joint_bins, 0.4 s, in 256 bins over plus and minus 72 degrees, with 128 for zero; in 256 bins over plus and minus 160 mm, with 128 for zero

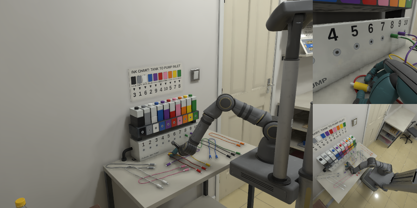R joints -32 55 12 97 71 -53 26, 548 263 8, 64 39 -66, 52 -86 0, 12, tips 14 22 90, 15 57 91, 5 37 63. Torso joints 532. Base. Camera -468 1073 696, 79 -56 -26, -59 -81 -5

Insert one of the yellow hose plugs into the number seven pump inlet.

128 128 128 128 128 128 128 37 128 128 128 128 128 128 128 128 128 128 128 128 128
